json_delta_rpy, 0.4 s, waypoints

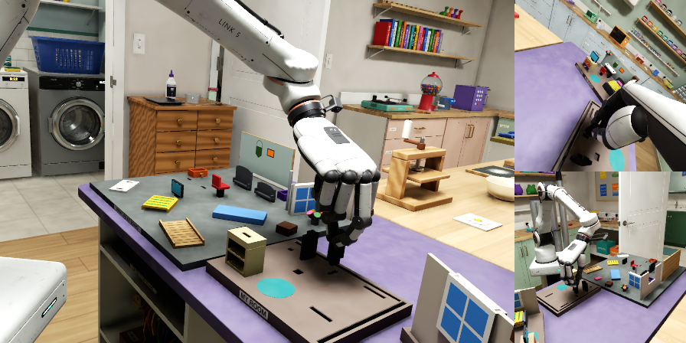R 632 207 96, 2 -3 -100, 63 -78 4, 0, tips 21 55 177, 34 77 178, 9 77 178, -14 60 80, -31 59 72. Base. Camera 473 -488 378, 2 97 -26, 100 1 10

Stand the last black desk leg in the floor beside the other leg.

{"arm": {"position": {"x": -0.1, "y": -0.5, "z": -5.0}, "rotation": {"roll": -0.1, "pitch": -0.2, "yaw": 0.1}, "thumb": {"thumb_x": 2.0, "thumb_y": 18.6, "thumb_z": -6.3}, "index": {"index_x": -2.3, "index_y": -10.2, "index_z": -3.8}, "middle": {"middle_x": -0.9, "middle_y": -10.6, "middle_z": -5.0}, "ring": {"ring_x": -0.4, "ring_y": -0.4, "ring_z": 0.4}, "little": {"little_x": 0.8, "little_y": -0.3, "little_z": 0.3}}, "base": {"forward": 0.0, "left": 0.1, "turn_left": 0.0}}
